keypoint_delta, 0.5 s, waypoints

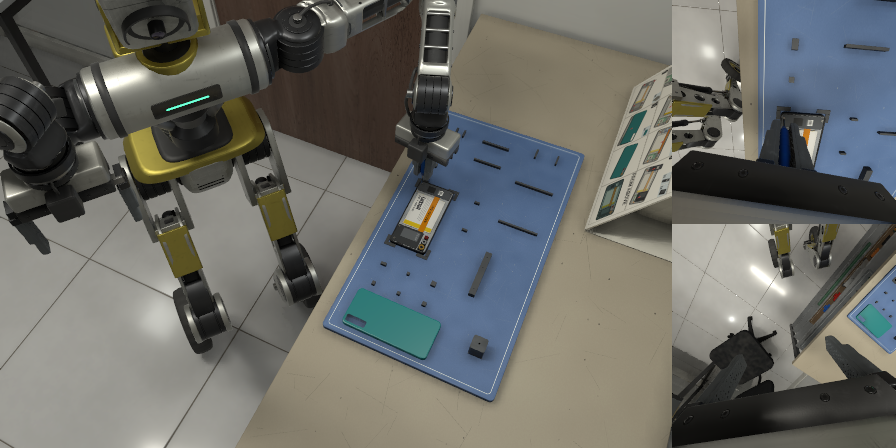R -347 677 450, 0 100 0, 92 0 40, 110. L 131 997 777, 0 100 0, 82 0 -58, 12. Base. Camera 1059, -3 83 55, 100 4 0

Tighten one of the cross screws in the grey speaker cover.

R500500500 L500503501473500490527500508 B500500500
